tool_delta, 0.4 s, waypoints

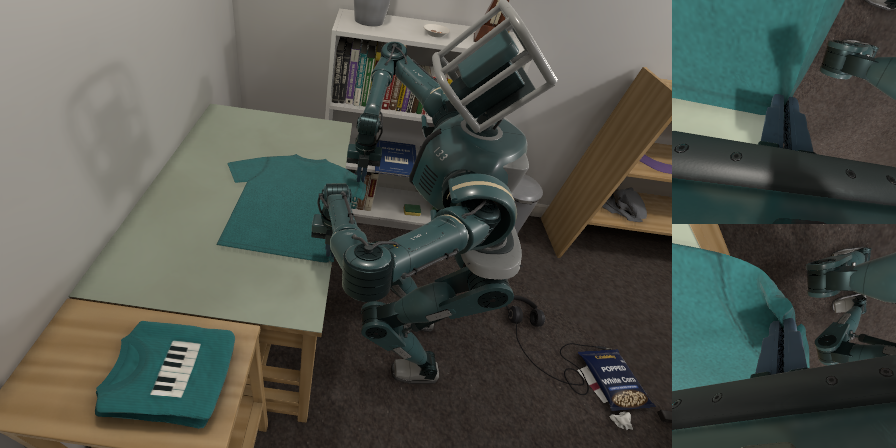R 161 791 1026, 3 100 0, 99 -3 -12, 3. L 61 801 690, 2 100 0, 99 -2 -11, 4. Base. Camera 826, 7 71 71, 100 -9 0

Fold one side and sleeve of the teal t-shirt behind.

R500484465493500500498 L500491483493500500499 B500500500
